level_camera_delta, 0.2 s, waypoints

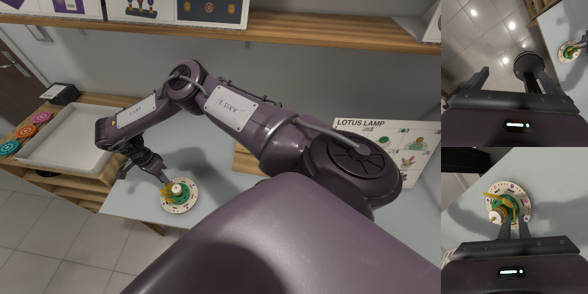R -221 626 295, 33 93 -19, -79 38 48, 16. L -460 295 -8, 0 100 0, 71 0 71, 110. Base. Head -45 54. Camera 716, 0 81 59, 100 0 0

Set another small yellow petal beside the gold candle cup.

R499478507 L500500500 B500500500 E500500
